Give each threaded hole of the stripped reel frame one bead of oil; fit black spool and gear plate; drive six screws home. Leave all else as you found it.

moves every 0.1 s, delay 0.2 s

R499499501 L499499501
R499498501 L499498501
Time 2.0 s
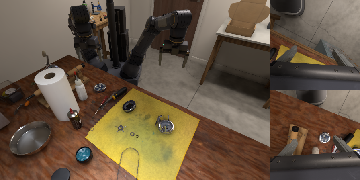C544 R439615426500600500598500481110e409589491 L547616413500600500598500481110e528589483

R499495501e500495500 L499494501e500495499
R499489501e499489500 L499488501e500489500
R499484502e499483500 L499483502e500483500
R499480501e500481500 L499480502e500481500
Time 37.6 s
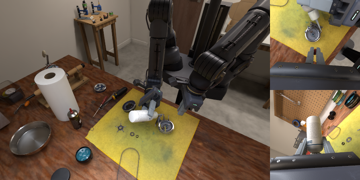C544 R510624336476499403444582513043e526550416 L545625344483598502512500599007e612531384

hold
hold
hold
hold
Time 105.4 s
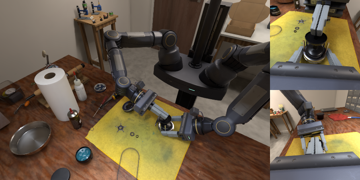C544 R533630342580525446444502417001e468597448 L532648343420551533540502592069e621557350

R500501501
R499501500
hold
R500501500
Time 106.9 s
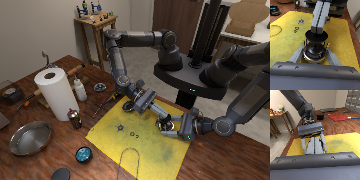C544 R533629343580525446444502417001e468595449 L532648343420551533540502592069e621557350

R502502500
R501503501
R501502501
R501502501
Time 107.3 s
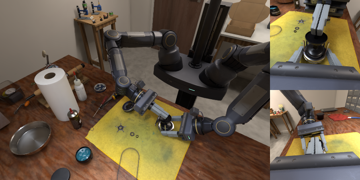C544 R533630342580525446444502417001e468596448 L532648343420551533540502592069e621557350

hold
hold
R500500501
R499499501
R500500502
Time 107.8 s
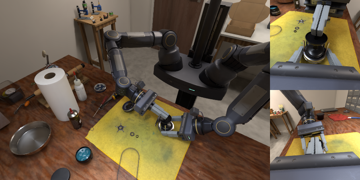C544 R533630342580525446444502417001e468597448 L532648343420551533540502592069e621557350

R502500503
R501500501
R499499498
R500499500e500503499
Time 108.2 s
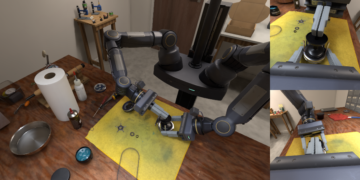C544 R533631343580525446444502417001e468596449 L532648343420551533540502592069e621557350

R502499503e499503502
R501499501e500502499
R500499498e501502496
R501499500
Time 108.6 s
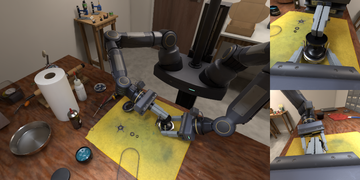C544 R533631343580525446444502417001e468597449 L532648343420551533540502592069e621557350

R502499503
R501499501
R499499498
R501499500
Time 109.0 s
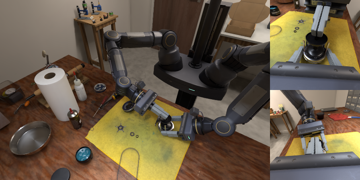C544 R533631343580525446444502417001e468597448 L532648343420551533540502592069e621557350

R503499503
R501499502
R499499498
R501499500
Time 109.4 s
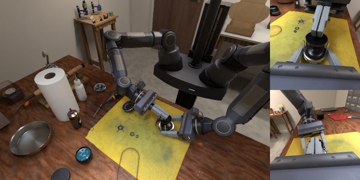C544 R534630343580526446444502417001e468597448 L532648343420551533540502592069e621557350

R502499503
R501499502
R499499498
R501500500
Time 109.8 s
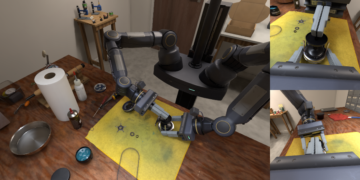C544 R533630343580525446444502417001e468597448 L532648343420551533540502592069e621557350

R502500503
hold
R500500501
hold
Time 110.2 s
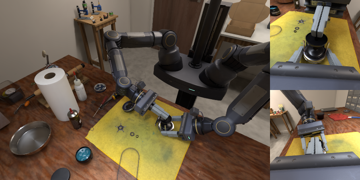C544 R534631343580525446444502417001e468597448 L532648343420551533540502592069e621557350

R500501500
hold
hold
hold
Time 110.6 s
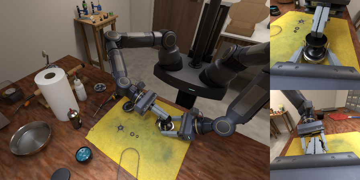C544 R533631342580525446444502417001e468597448 L532648343420551533540502592069e621557350

R500501501
R500502501
hold
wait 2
R500500501500500500510
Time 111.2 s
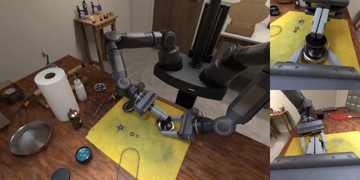C544 R533632342580525446444502417001e468598448 L532648343420551533540502592069e621557350

hold
hold
R501499501
hold
hold
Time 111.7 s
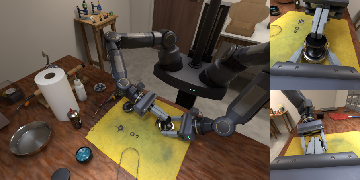C544 R533632342580525446444502417005e468598448 L532648343420551533540502592069e621557350

hold
hold
R495490504 L500500500500500500524
R487481509
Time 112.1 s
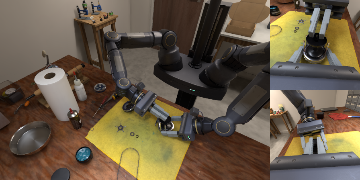C544 R533632342580525446444502417011e468598448 L532648343420551533540502592069e621557350

R476476518 L501499501
R468476524500500500505e495486530
R465472528e497483531
R467468529500500500510e499481531 L500500501
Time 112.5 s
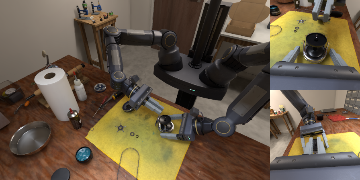C544 R526624347580525446444502417011e467593453 L532648343420551533540502592093e621557350

R473464528e501480529
R476462528500500500513e503480527
R478461528
R477460528500499500506
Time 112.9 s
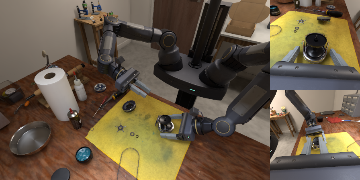C544 R512610359580526446443502418027e466585468 L532648343421551533540502592093e621557350

R478461528
R480465526
R487477517
R497492506
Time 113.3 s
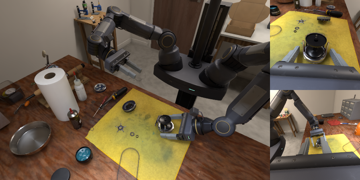C544 R502594372580526446444502417033e470575479 L532648343421551533540502592093e621557350

hold
hold
hold
hold
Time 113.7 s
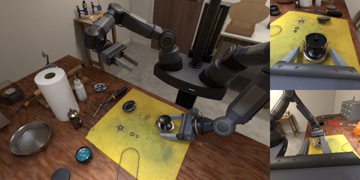C544 R499590374580526446444502417033e471572482 L532648343421551533540502592093e620557350

hold
L502499500
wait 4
R501499501499500501500
R500499501497499502500
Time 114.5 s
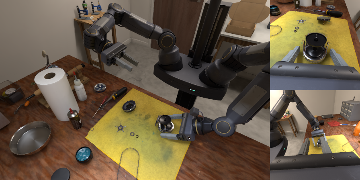C544 R499590374580526446444502417033e471572482 L532648343421551533540502592093e621557350

R499499501496499503500
R499499502494498505500
R498499503492497506500e501497499
R497499503490496507500
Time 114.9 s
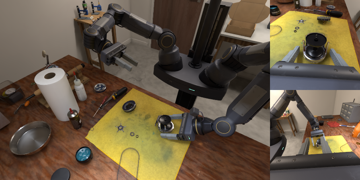C544 R499590374580526446445496417033e471572482 L532648343421551533540502592093e621557350

R497498503488496509500e502496498
R496498504487495510500e503494499
R496498504485494511500e503493498
R495498504484494512500e502494498
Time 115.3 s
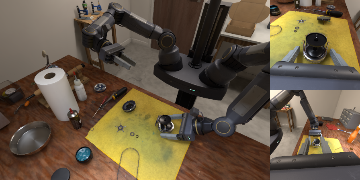C544 R497590376580527447452476416033e472571482 L532648343421551533540502592093e621557350

R495497505482493513500e503494499
R494497505481493514500e503494499
R494496506480492515500e503494499
R494496506478491516500e504493499
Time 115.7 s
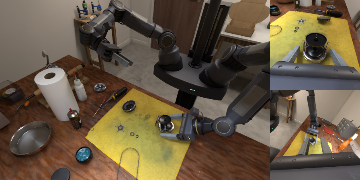C544 R494589377580528447467448421033e473568482 L532648343421551533540502592093e621557350

R493495507476491517500e504493499
R492494507476491517500e504493499
R492494508475490518500e504492499
R493494508475490518500e505491498
